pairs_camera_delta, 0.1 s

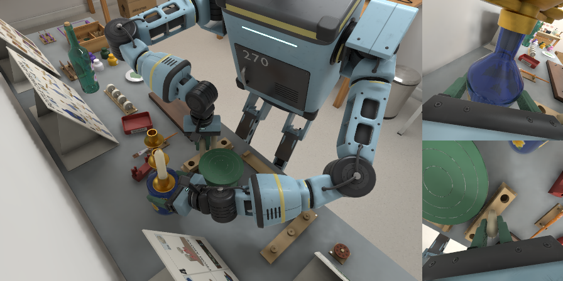R -28 19 918, -1 67 74, -100 1 -3, 21. L -142 132 800, -82 -12 55, 49 -64 59, 89. Base. Camera 776, 2 -67 -74

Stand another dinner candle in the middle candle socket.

R: position x=+0 y=+0 z=+0 grip=-21 | L: position x=+0 y=+0 z=+0 rotation rx=+0.2 ry=+0.1 rz=-0.1 grip=-10 | base forward=+0 left=+0 turn_left=+0.0
